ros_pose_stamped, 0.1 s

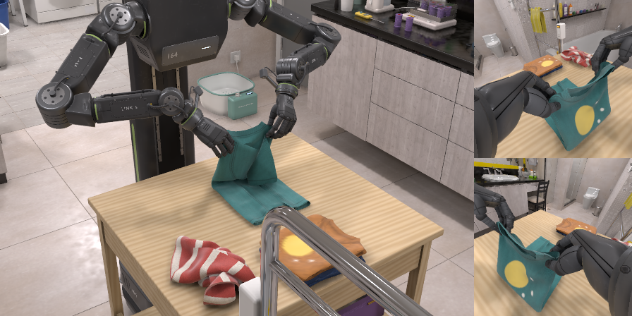R 435 -73 979, -12 53 -84, 97 22 0, 0, tips 13 35 103, 17 48 105, 4 48 105, -11 43 102, -24 45 92. L 436 67 979, -14 -52 -84, -97 24 0, 0, tips 13 -35 103, 18 -48 105, 4 -48 105, -10 -43 103, -24 -45 92. Base. Camera 1649 -850 1776, -72 48 -50, 56 83 -1
right_pose: {position: {x: 0.4351, y: -0.0734, z: 0.9787}, orientation: {x: -0.597, y: -0.751, z: -0.176, w: 0.221}}
right_gripper: {position: 0.0004}
right_thumb: {thumb_x: 0.0132, thumb_y: 0.0353, thumb_z: 0.1031}
right_index: {index_x: 0.0173, index_y: 0.0482, index_z: 0.1050}
right_middle: {middle_x: 0.0039, middle_y: 0.0483, middle_z: 0.1047}
right_ring: {ring_x: -0.0107, ring_y: 0.0433, ring_z: 0.1024}
right_little: {little_x: -0.0236, little_y: 0.0451, little_z: 0.0918}
left_pose: {position: {x: 0.4360, y: 0.0674, z: 0.9794}, orientation: {x: 0.590, y: -0.757, z: 0.171, w: 0.223}}
left_gripper: {position: 0.0004}
left_thumb: {thumb_x: 0.0131, thumb_y: -0.0351, thumb_z: 0.1031}
left_index: {index_x: 0.0176, index_y: -0.0483, index_z: 0.1050}
left_middle: {middle_x: 0.0035, middle_y: -0.0478, middle_z: 0.1046}
left_ring: {ring_x: -0.0102, ring_y: -0.0430, ring_z: 0.1026}
left_little: {little_x: -0.0236, little_y: -0.0446, little_z: 0.0919}
base: {forward: 0.0000, left: 0.0000, turn_left: 0.000}

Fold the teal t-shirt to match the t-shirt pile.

right_pose: {position: {x: 0.4379, y: -0.0736, z: 0.9761}, orientation: {x: -0.598, y: -0.749, z: -0.172, w: 0.226}}
right_gripper: {position: 0.0000}
right_thumb: {thumb_x: 0.0152, thumb_y: 0.0503, thumb_z: 0.0965}
right_index: {index_x: 0.0174, index_y: 0.0373, index_z: 0.1007}
right_middle: {middle_x: 0.0041, middle_y: 0.0430, middle_z: 0.1025}
right_ring: {ring_x: -0.0106, ring_y: 0.0439, ring_z: 0.1023}
right_little: {little_x: -0.0236, little_y: 0.0455, little_z: 0.0918}
left_pose: {position: {x: 0.4389, y: 0.0672, z: 0.9768}, orientation: {x: 0.592, y: -0.755, z: 0.167, w: 0.228}}
left_gripper: {position: 0.0000}
left_thumb: {thumb_x: 0.0146, thumb_y: -0.0511, thumb_z: 0.0959}
left_index: {index_x: 0.0170, index_y: -0.0377, index_z: 0.1009}
left_middle: {middle_x: 0.0032, middle_y: -0.0430, middle_z: 0.1024}
left_ring: {ring_x: -0.0102, ring_y: -0.0428, ring_z: 0.1025}
base: {forward: 0.0002, left: 0.0000, turn_left: 0.000}
